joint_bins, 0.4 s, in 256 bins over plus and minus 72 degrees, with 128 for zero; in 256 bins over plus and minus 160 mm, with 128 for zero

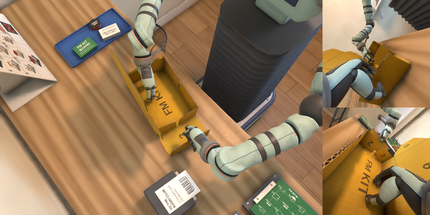R joints 44 29 -35 83 77 -67 -5, 545 -77 17, 10 6 -99, 52 85 10, 35, tips 12 16 104, 18 63 105, 3 63 105. L joints 57 36 -41 51 137 -88 -73, 572 160 52, 16 -28 -94, 22 94 -25, 9, tips 14 -24 91, 15 -54 92, 5 -37 60. Torso joints 286. Base. Camera 816 319 979, -25 -31 -92, -76 65 -1

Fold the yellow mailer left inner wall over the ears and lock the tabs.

128 128 128 128 128 128 128 115 128 128 128 128 128 128 128 128 128 128 129 128 127 127 128 127 7 128 127 128 129 132 128 128 128 128 128 128 128 128
